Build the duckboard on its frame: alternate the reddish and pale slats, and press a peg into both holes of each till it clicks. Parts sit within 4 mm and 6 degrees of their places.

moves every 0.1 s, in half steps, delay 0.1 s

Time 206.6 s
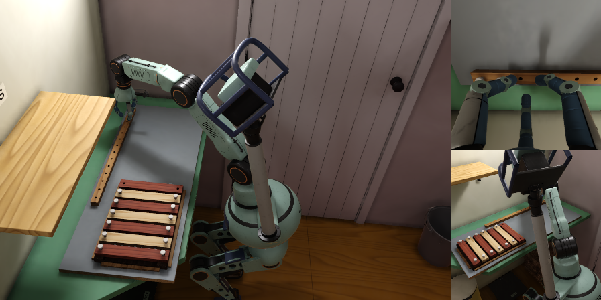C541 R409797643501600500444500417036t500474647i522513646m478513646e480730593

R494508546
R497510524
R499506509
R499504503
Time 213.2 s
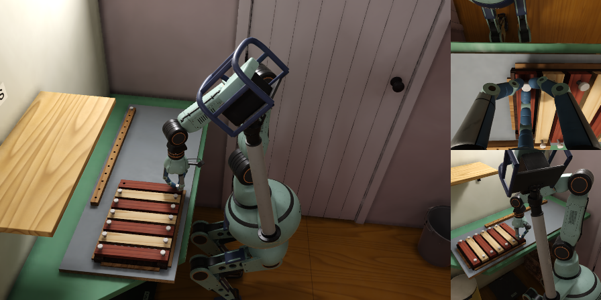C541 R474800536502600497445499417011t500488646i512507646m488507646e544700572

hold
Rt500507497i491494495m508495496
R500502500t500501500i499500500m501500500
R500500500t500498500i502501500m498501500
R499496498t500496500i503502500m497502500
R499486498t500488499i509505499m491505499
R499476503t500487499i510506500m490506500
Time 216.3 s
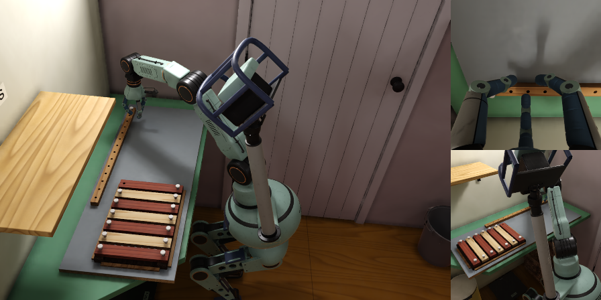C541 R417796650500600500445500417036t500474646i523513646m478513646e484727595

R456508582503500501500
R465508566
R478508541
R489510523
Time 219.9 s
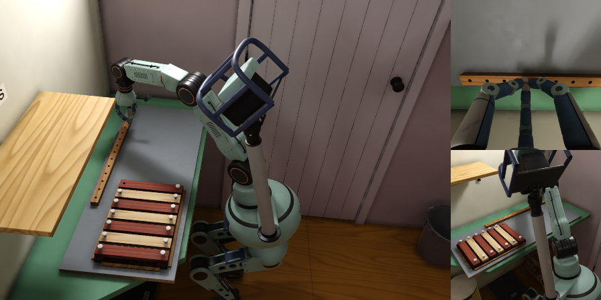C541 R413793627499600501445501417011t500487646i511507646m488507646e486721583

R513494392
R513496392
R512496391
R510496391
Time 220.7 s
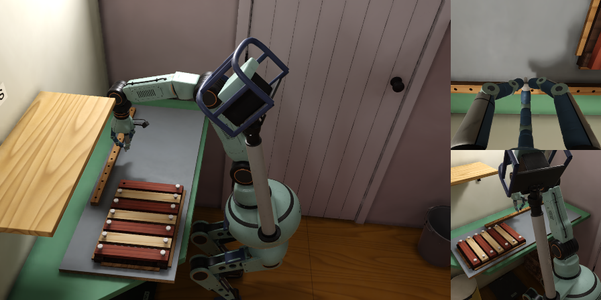C541 R418791576499600501445501417010t500487646i511507646m488507645e503708563

R511496393
R513496392
R513496392
R509498408i482490488m516492491
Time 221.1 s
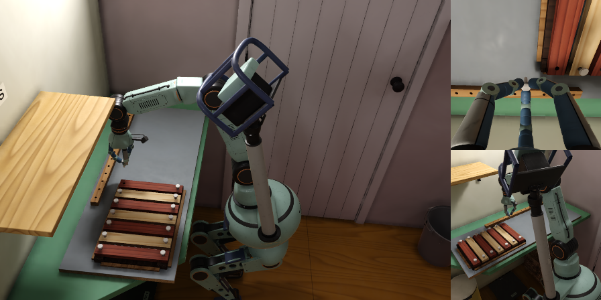C541 R420790555499600501445500417010t500487646i511507646m488507645e505707560

R507502426
R504506450t499511495i484492491m513493493
R502508474t499509496i487493493m511495495
R501506491t499509496
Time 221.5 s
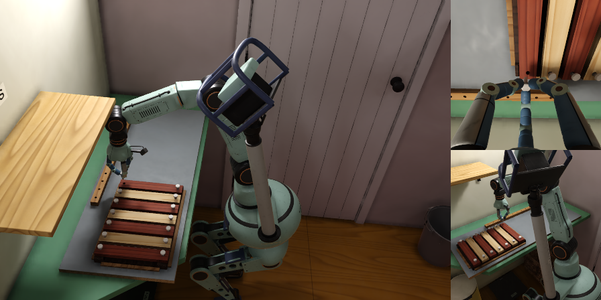C541 R422791540499600501445500417011t500487646i511507646m488507646e505707558

hold
R500502500t499509496i487493492
Rt499509496m512494494
R500500500
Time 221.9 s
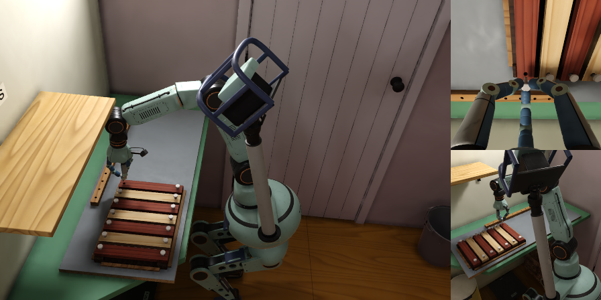C541 R422792540499600500445500417011t500487646i511507646m487507646e505707558

hold
hold
hold
R502508499502500499500
R503516501
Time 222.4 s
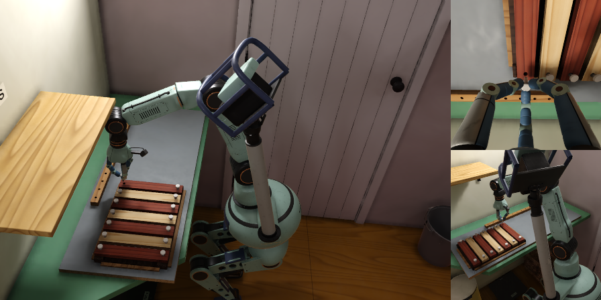C541 R422792540499600500445500417011t500487646i511507646m487507646e505707558

R503522501
R500522500
R500522500
R500522500
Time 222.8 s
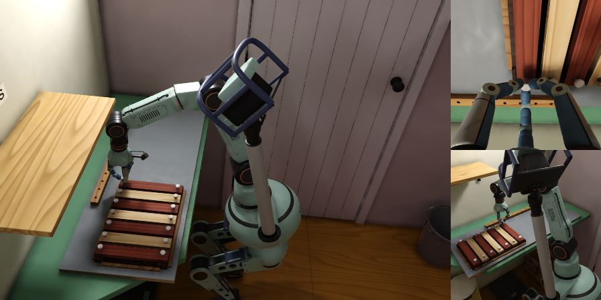C541 R422797540500600501445500417011t500487646i511508646m487507646e504708557

R500518500t499509495m512495493
R500518500t499510495i486492492m513495493
Rt499509496i487493493
Rt499509495i486492492
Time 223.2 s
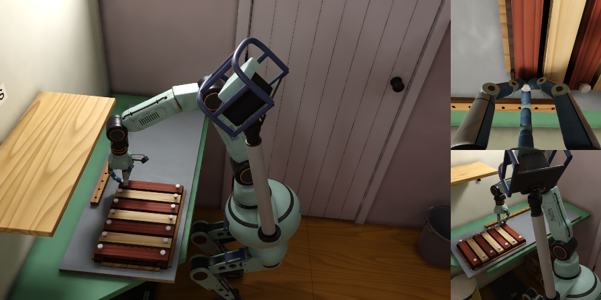C541 R422800540499600501445500417011t500488646i511508646m488508646e503708557

Rt499511494i484491490m514493492
Rt499512493i482490489m516492491
Rt499509495i486492491m513494493
Rt500503499i495497498m504498498
R500502500t500499500i501500500m499501500
R500498500t500497500i503502500m497502500
R500496500t500495500i504502500m496502500
R500490500t500493500i506503500m495503500
R497484499i505502500m497502500
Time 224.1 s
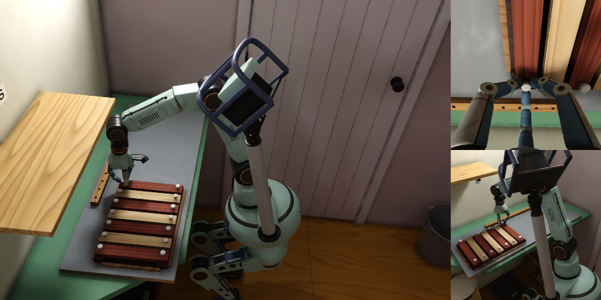C541 R422799540500600501445501417019t500483646i514510646m484509646e503708557

R497480499i503501500
R497482499498502501500
R500490500
R500498500500500500500t500500501m500500501
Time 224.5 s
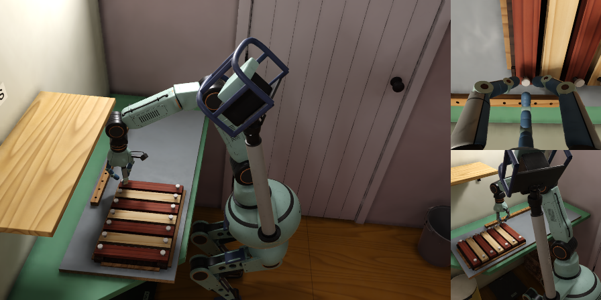C541 R422796540499600500444500417026t500479646i518511646m482511646e504708557

R500500500
hold
Rt500505500i497497500m504497500
Rt500506500m505497500
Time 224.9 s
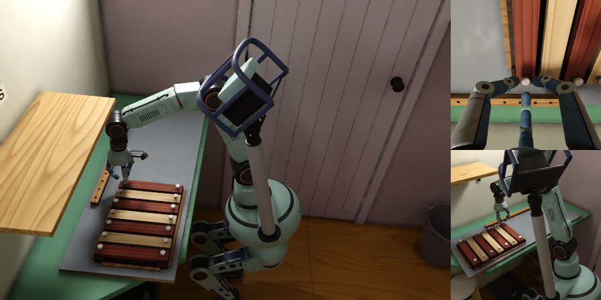C541 R422795540499600500444500417025t500480647i518511646m482511647e504708557

Rt500506500i496498501m505497500
Rt500506500i496498501m505497500
Rt500506500i496498500m505497500
Rt500506500i495497500m505497500
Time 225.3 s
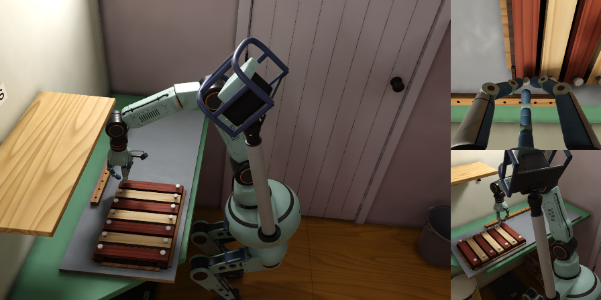C541 R422795540499600500444500417011t500488647i513508647m488507647e504708557

Rt500506499i494497499m505497499
Rt500506500i495497500m505497500
R500502500i495497500m505497500
R500514500t500503500i495497500
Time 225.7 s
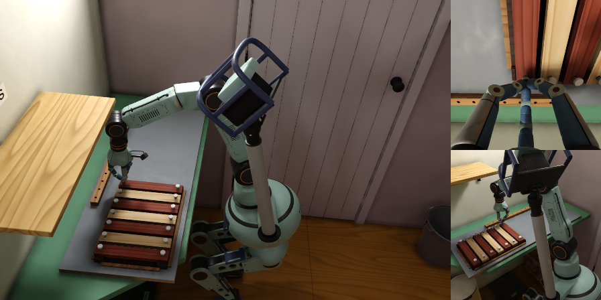C541 R422796540499600500444500417001t500493647i508505647m492505647e504708557

R500528500t500504498i496497498m505497497
R500536500t500507497i493496496m507495496
R500540500t500511495i488493492m513492492
R497526499t500516492i482490488m518489488
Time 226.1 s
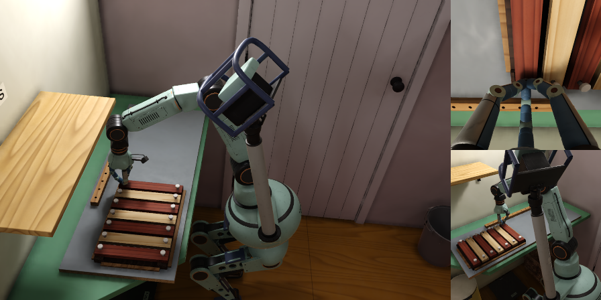C541 R422800540499600500444500417000t500493648i508505648m493505648e503708557

R497526499t500516491i481489487m519488487
hold
hold
R497506499
R498486494
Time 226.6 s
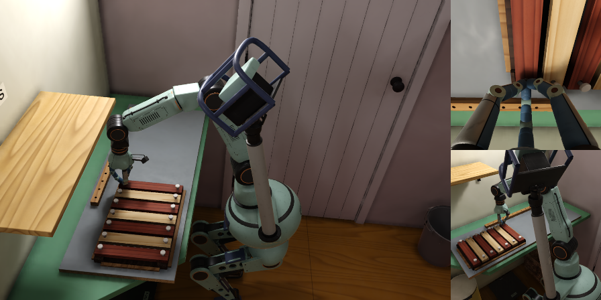C541 R422800540499600500444500417000t500494648i508505648m493505648e503708557

R497472472
R496470451498498501500
R496486442
R495502447
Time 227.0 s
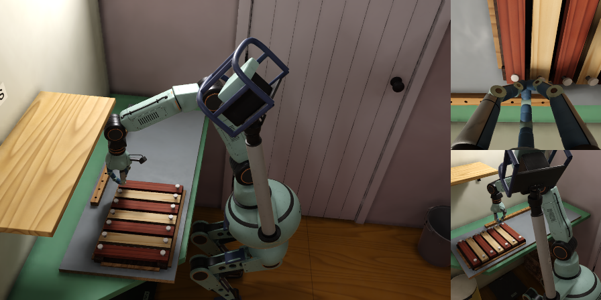C541 R421795533499600500445499417000t500495647i506504647m494504647e503708556

R497520467
R500534487
R499536498
R497540499
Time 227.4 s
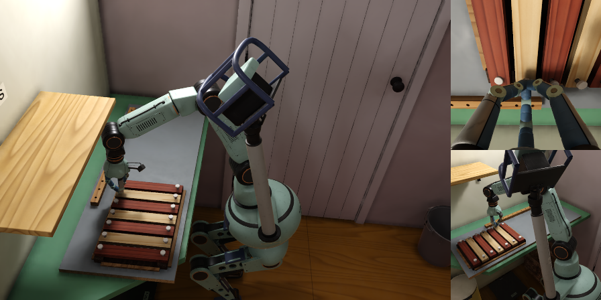C541 R421799527499600500445499417000t500495647i506504647m495504647e500710554

R499532498499500498500
hold
hold
R500508500
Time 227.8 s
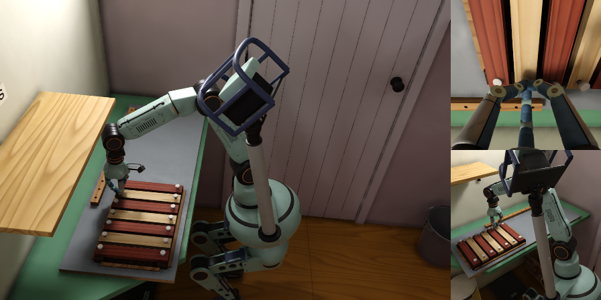C541 R421800527499600500445499417000t500496646i506505646m495505647e499710554

R498486494500500500500
R499472473
R499468454500500500500
R496486444
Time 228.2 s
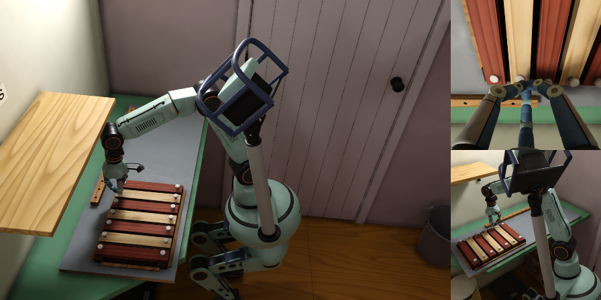C541 R421795521499600500445499417000t500495647i506504646m495504647e499710553

R496504449
R497520467
R500532487
R500538500
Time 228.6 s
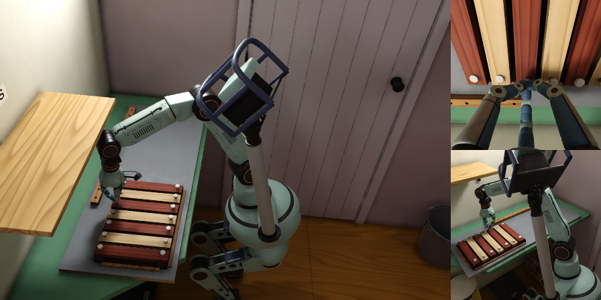C541 R420798514500600500445500417000t500495647i506504646m495504647e496712550

R498542501
R497532499
hold
hold
R499508498
